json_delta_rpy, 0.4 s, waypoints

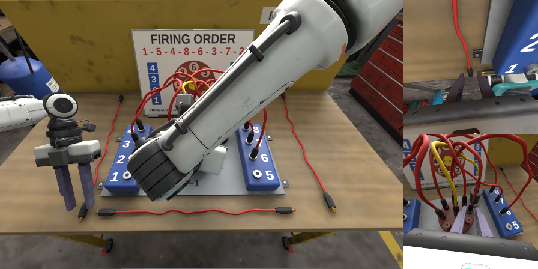R 420 -14 133, 68 -24 -69, -34 -94 0, 27. L 290 325 32, -64 -7 -77, 11 -99 0, 38. Base. Head 0 50. Camera 147 0 491, 64 0 -77, 0 -100 0

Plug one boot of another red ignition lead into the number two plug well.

{"right": {"position": {"x": -42.7, "y": 15.6, "z": 70.1}, "rotation": {"roll": 0.1, "pitch": 2.3, "yaw": -0.9}}, "left": {"position": {"x": -4.7, "y": 0.4, "z": -13.3}, "grip": 0.00}}
